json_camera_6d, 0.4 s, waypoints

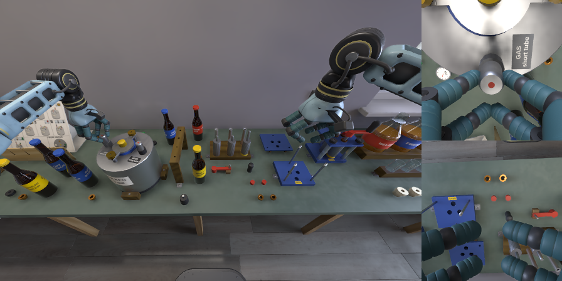R 260 -3 424, 0 71 71, -100 -2 1, 16, tips 18 -16 109, 19 17 109, -19 16 109, -19 -16 109. L -443 -18 593, 0 71 71, -28 68 -68, 17, tips 19 16 131, 19 -17 131, -19 -6 128, -19 5 128. Base. Head 0 45. Camera 1370, 0 -70 -71
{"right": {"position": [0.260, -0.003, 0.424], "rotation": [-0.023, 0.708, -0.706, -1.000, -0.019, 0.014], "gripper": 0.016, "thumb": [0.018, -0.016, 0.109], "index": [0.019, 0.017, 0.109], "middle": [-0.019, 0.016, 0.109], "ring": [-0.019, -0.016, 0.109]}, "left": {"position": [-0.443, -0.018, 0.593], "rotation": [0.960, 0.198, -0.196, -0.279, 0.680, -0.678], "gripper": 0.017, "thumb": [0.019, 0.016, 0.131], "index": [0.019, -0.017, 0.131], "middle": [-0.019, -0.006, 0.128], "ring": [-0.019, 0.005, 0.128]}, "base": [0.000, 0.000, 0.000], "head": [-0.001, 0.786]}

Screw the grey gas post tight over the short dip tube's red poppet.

{"right": {"position": [0.260, -0.003, 0.424], "rotation": [-0.023, 0.708, -0.706, -1.000, -0.020, 0.013], "gripper": 0.017, "thumb": [0.018, -0.016, 0.109], "index": [0.019, 0.017, 0.109], "middle": [-0.019, 0.016, 0.109], "ring": [-0.019, -0.016, 0.108]}, "left": {"position": [-0.440, -0.022, 0.597], "rotation": [0.817, 0.409, -0.407, -0.576, 0.578, -0.578], "gripper": 0.002, "thumb": [0.019, 0.002, 0.125], "index": [0.019, 0.004, 0.122], "middle": [-0.019, 0.004, 0.122], "ring": [-0.019, -0.005, 0.122]}, "base": [0.000, 0.000, 0.000], "head": [-0.001, 0.786]}
